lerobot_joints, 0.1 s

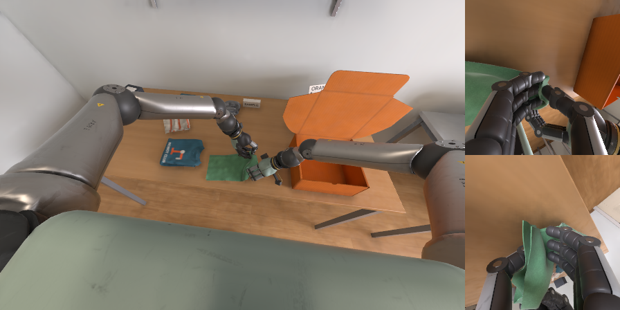R joints 73 38 -114 98 -28 -1 6, 483 -49 867, 6 55 -83, -74 59 34, 8, tips 0 -11 142, 23 14 145, 0 14 145, -23 14 145. L joints 80 22 -107 82 -42 8 -119, 560 -26 927, 1 -50 -87, 1 -87 50, 1, tips 0 8 143, 23 -6 145, 0 -11 146, -23 -6 145. Torso joints 860. Base. Head 7 57. Camera 126 8 1572, 53 7 -84, 13 -99 0
{"right_j1.pos": 73.4, "right_j2.pos": 38.3, "right_j3.pos": -113.5, "right_j4.pos": 97.8, "right_j5.pos": -27.9, "right_j6.pos": -0.6, "right_j7.pos": 5.9, "right_grip.pos": 6, "right_thumb_x.pos": 0.0, "right_thumb_y.pos": -11.1, "right_thumb_z.pos": 141.5, "right_index_x.pos": 23.0, "right_index_y.pos": 14.1, "right_index_z.pos": 144.9, "right_middle_x.pos": 0.0, "right_middle_y.pos": 14.3, "right_middle_z.pos": 145.2, "right_ring_x.pos": -23.0, "right_ring_y.pos": 13.8, "right_ring_z.pos": 144.9, "left_j1.pos": 80.2, "left_j2.pos": 22.1, "left_j3.pos": -107.4, "left_j4.pos": 82.0, "left_j5.pos": -41.8, "left_j6.pos": 8.4, "left_j7.pos": -119.1, "left_grip.pos": 1, "left_thumb_x.pos": 0.0, "left_thumb_y.pos": 7.8, "left_thumb_z.pos": 142.8, "left_index_x.pos": 23.0, "left_index_y.pos": -6.1, "left_index_z.pos": 144.6, "left_middle_x.pos": 0.0, "left_middle_y.pos": -11.2, "left_middle_z.pos": 146.1, "left_ring_x.pos": -23.0, "left_ring_y.pos": -6.2, "left_ring_z.pos": 145.1, "t1.pos": 859.7, "forward.pos": 0.0, "left.pos": 0.0, "turn_left.pos": 0.0, "pan.pos": 7.4, "tilt.pos": 57.2}

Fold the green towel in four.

{"right_j1.pos": 73.3, "right_j2.pos": 38.4, "right_j3.pos": -113.4, "right_j4.pos": 97.6, "right_j5.pos": -27.9, "right_j6.pos": -0.6, "right_j7.pos": 6.2, "right_grip.pos": 3, "right_thumb_x.pos": 0.0, "right_thumb_y.pos": -9.5, "right_thumb_z.pos": 141.5, "right_index_x.pos": 23.0, "right_index_y.pos": 13.1, "right_index_z.pos": 144.9, "right_middle_x.pos": 0.0, "right_middle_y.pos": 12.3, "right_middle_z.pos": 145.2, "right_ring_x.pos": -23.0, "right_ring_y.pos": 12.8, "right_ring_z.pos": 144.9, "left_j1.pos": 80.2, "left_j2.pos": 22.1, "left_j3.pos": -107.4, "left_j4.pos": 82.0, "left_j5.pos": -41.8, "left_j6.pos": 8.4, "left_j7.pos": -119.1, "left_grip.pos": 0, "left_thumb_x.pos": 0.0, "left_thumb_y.pos": 2.8, "left_thumb_z.pos": 140.6, "left_index_x.pos": 23.0, "left_index_y.pos": -6.4, "left_index_z.pos": 144.6, "left_middle_x.pos": 0.0, "left_middle_y.pos": -6.4, "left_middle_z.pos": 144.8, "left_ring_x.pos": -23.0, "left_ring_y.pos": -4.6, "left_ring_z.pos": 144.5, "t1.pos": 859.7, "forward.pos": -0.2, "left.pos": 0.0, "turn_left.pos": 0.0, "pan.pos": 7.5, "tilt.pos": 57.2}
